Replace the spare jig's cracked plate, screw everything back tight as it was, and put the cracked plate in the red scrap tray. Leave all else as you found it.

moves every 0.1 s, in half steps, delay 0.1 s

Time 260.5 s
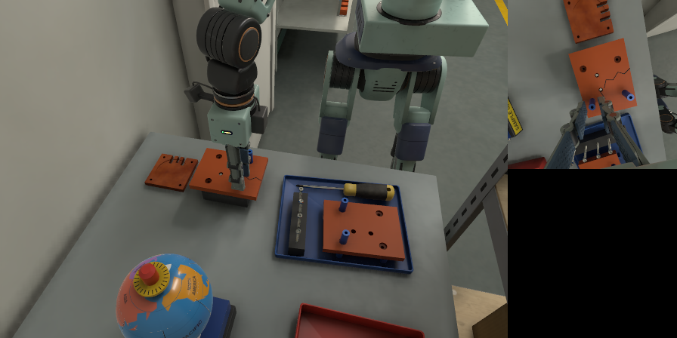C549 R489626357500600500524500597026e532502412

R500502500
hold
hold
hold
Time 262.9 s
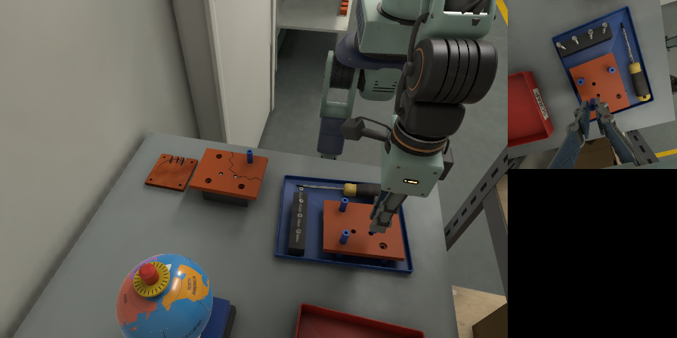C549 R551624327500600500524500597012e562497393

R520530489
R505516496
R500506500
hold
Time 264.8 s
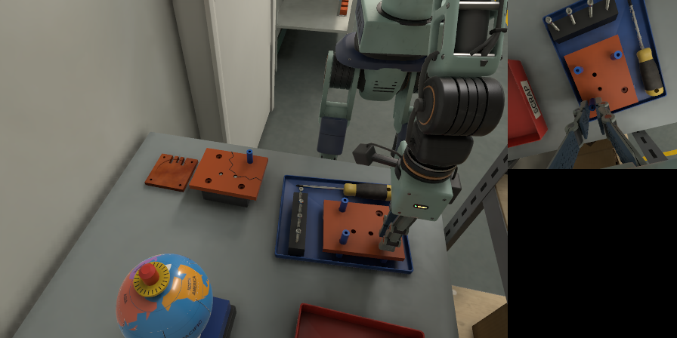C549 R554631325500600500524500597024e562501389

R500498500
R501482502e495490509
R498466504
R484460512
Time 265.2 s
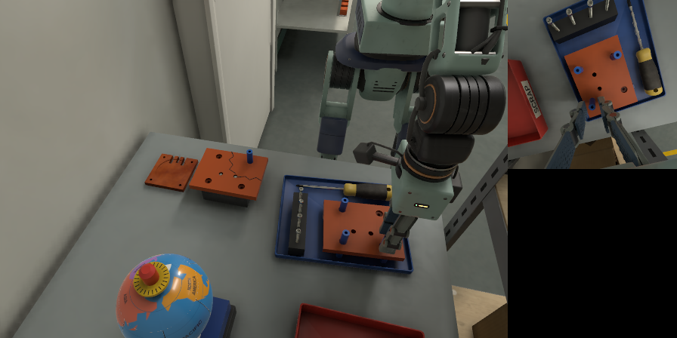C549 R554629325500600500524500597026e562499391

R469462525
R448464544
R429468559
R421474565
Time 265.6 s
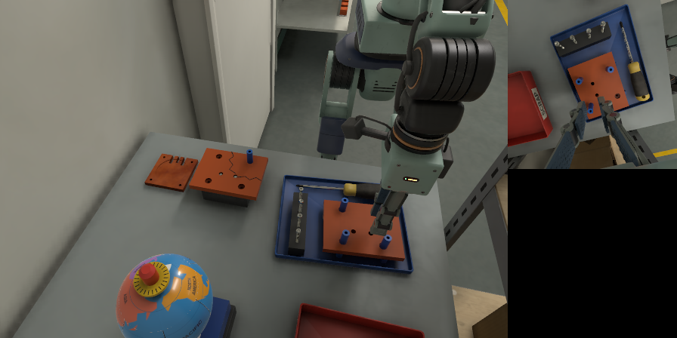C549 R545620333500600499524501597026e558492400

R417478569
R418484567
R417486569e465486546
R417488569e465490546
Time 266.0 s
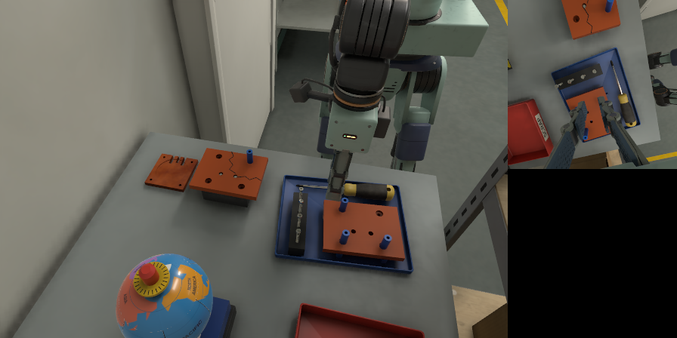C549 R527616347500600499524501597026e551487411

R417492569e469494542
R417496569501500502500e470498539
R415498570
R420504566
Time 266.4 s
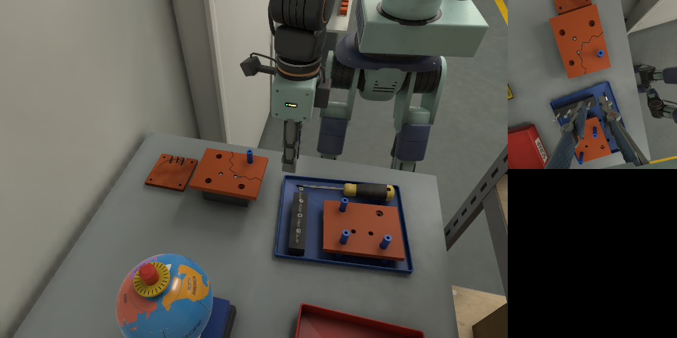C549 R509614363500600499524501597026e544487420

R429512559
R447520542
R467524526
R484522512
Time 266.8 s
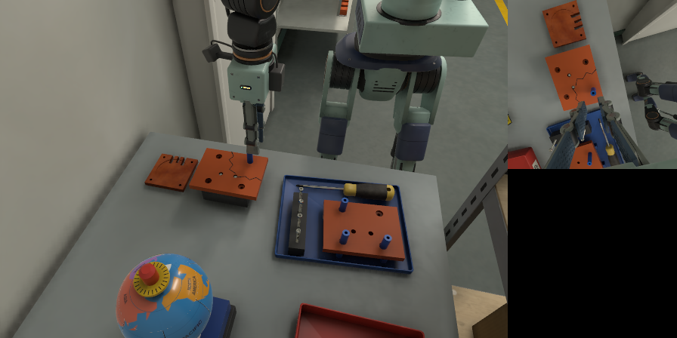C549 R495618374501600499524501597026e537489424

R495514504
hold
hold
R500500500
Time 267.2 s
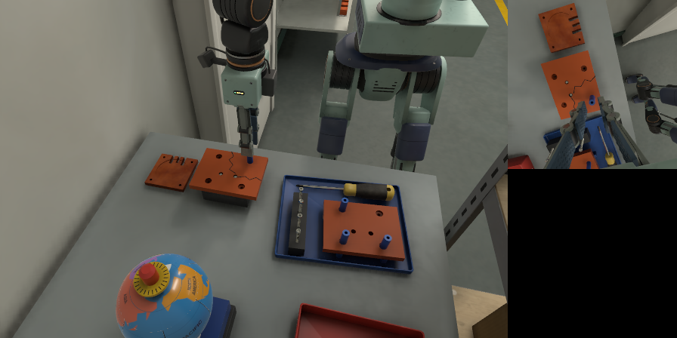C549 R494620375500600499524501597026e537490423

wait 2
R500506500
R497514500
R497520500
R499520498
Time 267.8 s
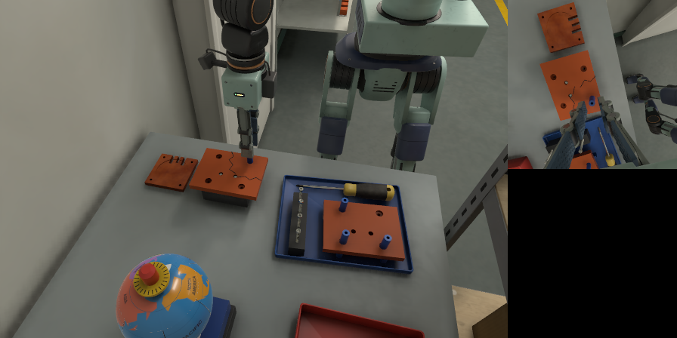C549 R493622375500600500524500597026e535492422

R500516500
R500512500
R500508500
R500504500500500500474
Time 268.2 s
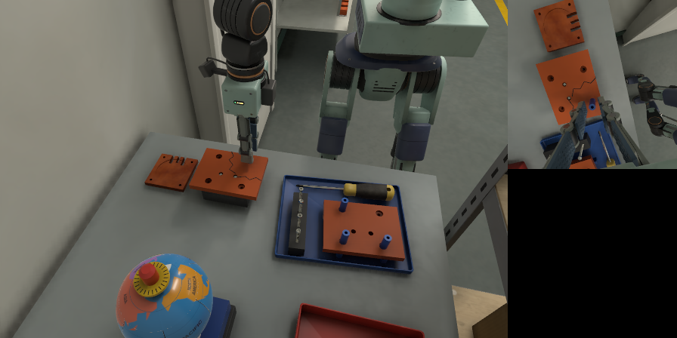C549 R493626375500600500524500597026e534493421

hold
hold
hold
hold
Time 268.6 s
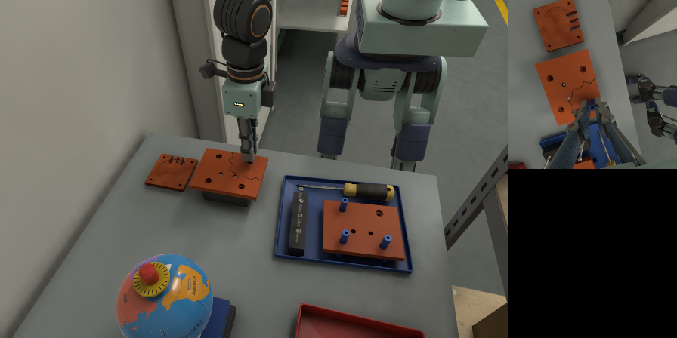C549 R493626375500600500524500597012e534493421

hold
R500498500
R500492500
R503484498
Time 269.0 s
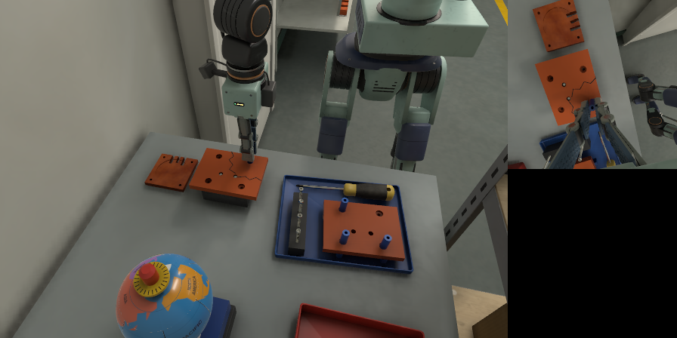C549 R493626375500600500524500597012e535493421

R518474491
R539468482
R568470467e538474493
R591478454e542476485
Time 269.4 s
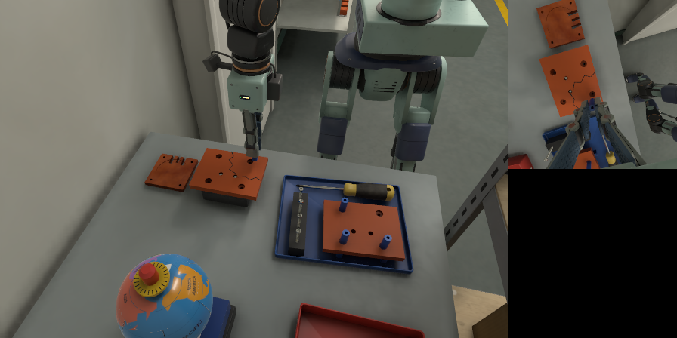C549 R499620372500600499524501597012e541488421

R602486448
R604494448
R603500449
R603504449
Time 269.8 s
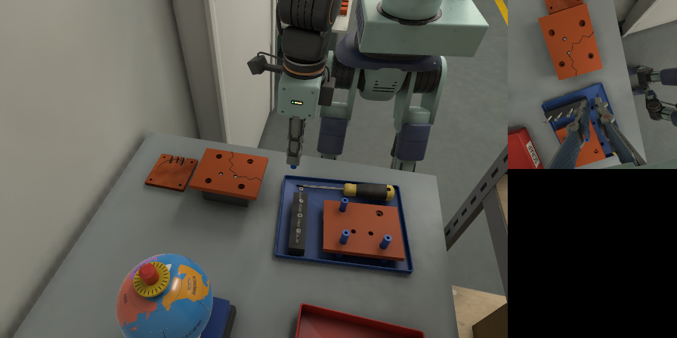C549 R521617361499600500524500597012e551484415

R603508449
R600514449e534506466
R597522452
R589528455
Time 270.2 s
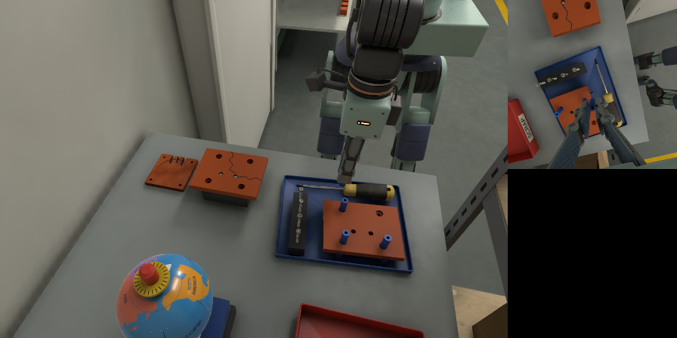C549 R543619350499600500524500597012e560486407

R570536465
R544540478499500498500
R521530488
R505516496
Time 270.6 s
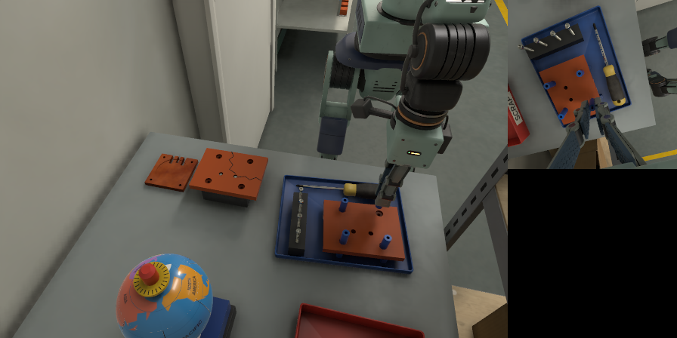C549 R556627344500600500524500597012e564490399

hold
hold
R500500500
hold
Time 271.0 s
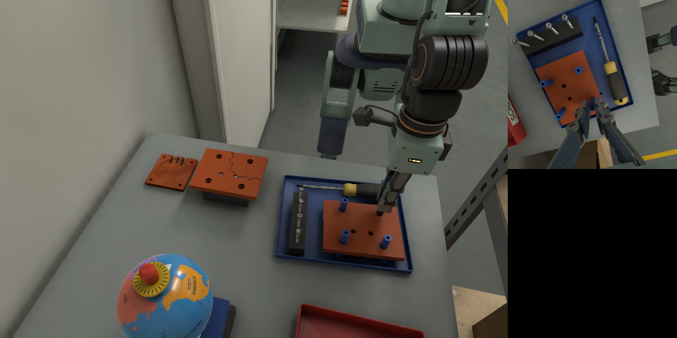C549 R557629343500600500524500597012e564490399

hold
R500504500
R498508501
R497510500
R500510500
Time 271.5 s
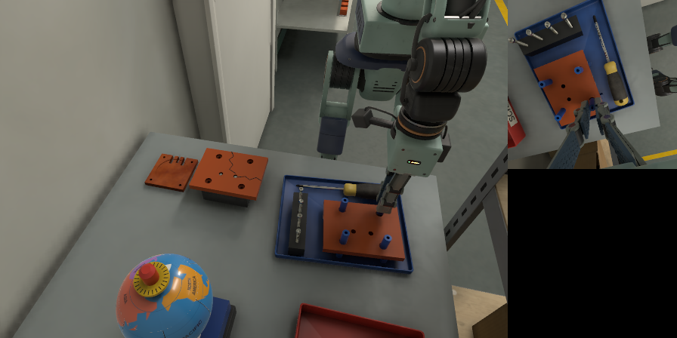C549 R556630343500600500524500597012e563491398

R500506500
hold
hold
hold
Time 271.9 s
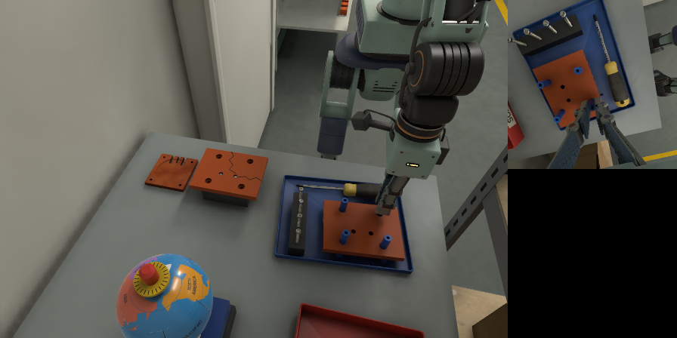C549 R556631343500600500524500597012e563492397

hold
hold
R500502500
R500504500500500500514
